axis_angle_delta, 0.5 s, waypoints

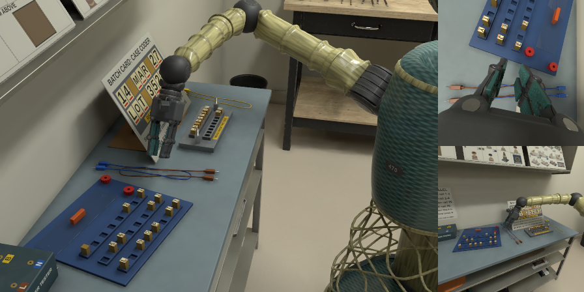R 736 -384 106, 42 31 -85, 60 -80 0, 26. Base. Camera 1294 830 939, -45 -72 -52, -85 53 1

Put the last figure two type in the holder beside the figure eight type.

position: 14.7 9.3 -1.7; rotation: 0.09 -0.06 -0.99 3.0
base: 0.0 0.0 0.0
